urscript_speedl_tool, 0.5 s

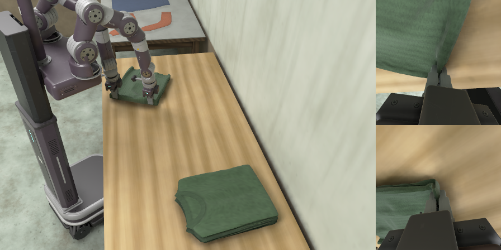R -155 1121 1440, 3 99 15, -21 16 -96, 9. L -351 1122 1485, 2 99 15, -22 15 -96, 8. Base. Camera 1955, 3 67 75, 100 -4 0

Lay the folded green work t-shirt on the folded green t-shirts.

speedl(in_tool([-0.011, -0.064, -0.109, -0.01, 0.00, 0.01]), a=5) # right
rq_move(243) # right
speedl(in_tool([-0.009, -0.065, -0.108, 0.01, 0.01, 0.01]), a=5) # left
rq_move(242) # left
set_base([0.000, 0.000, 0.000])
